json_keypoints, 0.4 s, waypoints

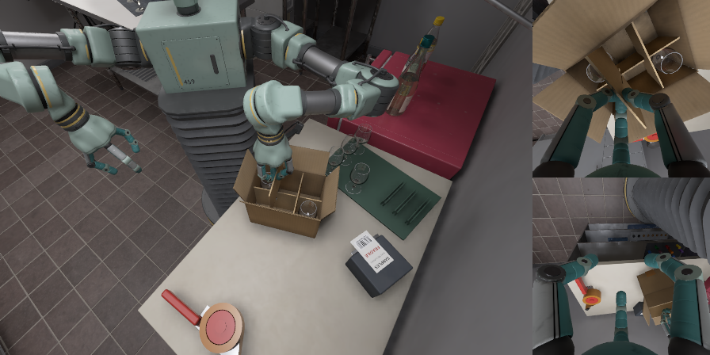R 390 -185 260, 2 21 -98, -35 92 19, 75, tips 0 -45 146, 40 23 146, -39 23 146. L 429 206 202, 3 3 -100, 38 93 4, 0, tips 0 9 146, 5 -4 145, -6 -4 145. Base. Camera 800 198 754, -55 -2 -83, 5 100 -6
{"right": {"points": [388.4, -210.1, 377.5, 407.1, -228.5, 251.2, 373.8, -141.6, 269.1], "thumb": [0.0, -45.2, 146.4], "index": [39.5, 22.5, 146.4], "middle": [-39.4, 22.7, 146.4]}, "left": {"points": [425.4, 202.7, 322.1, 432.7, 215.5, 202.6, 425.2, 196.9, 201.8], "thumb": [0.0, 9.4, 146.2], "index": [5.4, -4.3, 145.3], "middle": [-5.9, -3.5, 145.3]}, "base": [0.0, 0.0, 0.000]}

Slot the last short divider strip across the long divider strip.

{"right": {"points": [388.2, -210.0, 377.6, 407.0, -228.6, 251.2, 373.6, -141.4, 269.2], "index": [39.7, 22.3, 146.3], "middle": [-39.8, 22.4, 146.3]}, "left": {"points": [425.2, 202.6, 282.1, 433.5, 218.0, 162.7, 424.2, 194.5, 161.7], "thumb": [1.0, -7.5, 136.2], "index": [-11.5, 7.1, 132.7], "middle": [6.3, 9.4, 135.1]}}
